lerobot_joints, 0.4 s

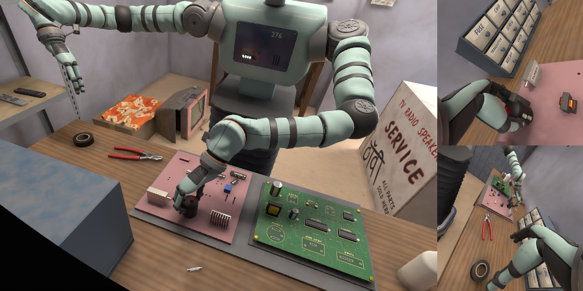R joints 2 80 19 88 144 -102 -31, 400 -500 201, -1 0 -100, 51 86 0, 81, tips 13 -10 103, 18 89 104, 3 90 105. L joints 76 25 -74 80 61 -65 68, 565 -46 60, 0 1 -100, -87 49 0, 33, tips 13 -14 104, 20 -60 105, 5 -61 105. Torso joints 222. Camera 888 86 525, -76 -18 -62, -32 94 11
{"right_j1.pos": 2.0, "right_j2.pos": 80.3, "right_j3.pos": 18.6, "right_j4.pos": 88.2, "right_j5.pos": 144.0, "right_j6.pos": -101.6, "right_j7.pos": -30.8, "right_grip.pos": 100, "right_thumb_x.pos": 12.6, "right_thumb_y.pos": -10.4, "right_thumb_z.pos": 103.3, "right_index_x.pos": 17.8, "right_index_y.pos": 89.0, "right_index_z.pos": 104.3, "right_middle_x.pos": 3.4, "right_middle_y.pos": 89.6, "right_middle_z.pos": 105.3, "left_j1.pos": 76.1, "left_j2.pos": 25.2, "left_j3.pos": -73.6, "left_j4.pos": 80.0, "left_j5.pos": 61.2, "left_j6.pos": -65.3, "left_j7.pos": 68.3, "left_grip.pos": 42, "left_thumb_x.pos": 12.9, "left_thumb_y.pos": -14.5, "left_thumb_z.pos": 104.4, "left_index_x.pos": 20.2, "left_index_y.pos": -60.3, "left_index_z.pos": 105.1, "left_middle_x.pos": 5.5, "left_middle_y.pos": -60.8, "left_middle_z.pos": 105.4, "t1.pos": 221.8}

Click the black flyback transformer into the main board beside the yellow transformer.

{"right_j1.pos": 1.9, "right_j2.pos": 80.3, "right_j3.pos": 18.7, "right_j4.pos": 88.3, "right_j5.pos": 144.0, "right_j6.pos": -101.6, "right_j7.pos": -30.8, "right_grip.pos": 100, "right_thumb_x.pos": 12.6, "right_thumb_y.pos": -10.3, "right_thumb_z.pos": 103.3, "right_index_x.pos": 17.8, "right_index_y.pos": 89.0, "right_index_z.pos": 104.3, "right_middle_x.pos": 3.4, "right_middle_y.pos": 89.6, "right_middle_z.pos": 105.3, "left_j1.pos": 77.3, "left_j2.pos": 26.3, "left_j3.pos": -72.8, "left_j4.pos": 81.9, "left_j5.pos": 63.1, "left_j6.pos": -67.4, "left_j7.pos": 69.0, "left_grip.pos": 23, "left_thumb_x.pos": 13.7, "left_thumb_y.pos": -25.2, "left_thumb_z.pos": 102.8, "left_index_x.pos": 19.2, "left_index_y.pos": -54.2, "left_index_z.pos": 104.4, "left_middle_x.pos": 5.4, "left_middle_y.pos": -55.4, "left_middle_z.pos": 103.8, "t1.pos": 221.8}
